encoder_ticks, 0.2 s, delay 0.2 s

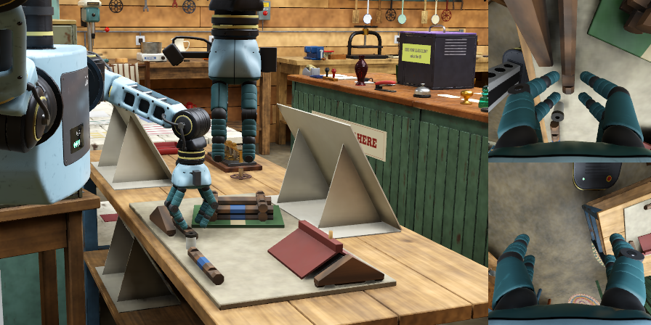R joints -8 132 30 115 -45 86 128, 376 -257 348, 0 0 -100, 0 100 0, 112, tips 19 -66 131, 19 66 131, -19 66 131, -19 -66 131. L joints 87 109 -111 133 -106 72 48, 276 399 53, -1 0 -100, 93 37 -1, 28, tips 19 22 131, 19 -22 131, -19 -22 131, -19 22 131. Torso joints 672. Base. Camera 384 -1210 516, 1 98 -20, 100 0 1
1954,3554,2384,3356,1535,3028,3503,112,19,-66,131,19,66,131,-19,66,131,-19,-66,131,3037,3284,787,3563,844,2872,2598,28,19,22,131,19,-22,131,-19,-22,131,-19,22,131,672,0,0,2048

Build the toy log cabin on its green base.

1955,3553,2384,3357,1535,3027,3503,112,19,-66,131,19,66,131,-19,66,131,-19,-66,131,3048,3267,730,3547,811,2836,2611,28,19,23,131,19,-22,131,-19,-23,131,-19,23,131,672,0,0,2048
